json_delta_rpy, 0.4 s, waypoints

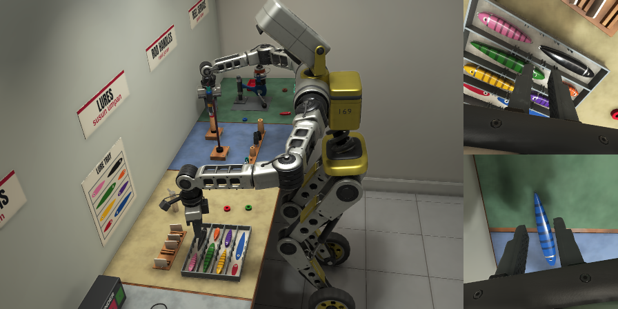R 534 -366 56, -1 0 -100, -99 -16 1, 31. L 400 530 88, 0 0 -100, 23 -97 0, 19. Base. Camera 41 1533 1033, 18 -82 -54, -98 -15 -10

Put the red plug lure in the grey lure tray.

{"right": {"position": {"x": -0.6, "y": -2.4, "z": -40.1}, "rotation": {"roll": -0.4, "pitch": -0.6, "yaw": -0.5}}, "left": {"position": {"x": -0.1, "y": 0.3, "z": 0.0}, "rotation": {"roll": 0.0, "pitch": 0.0, "yaw": 0.1}}, "base": {"forward": -0.1, "left": 0.0, "turn_left": 0.0}}
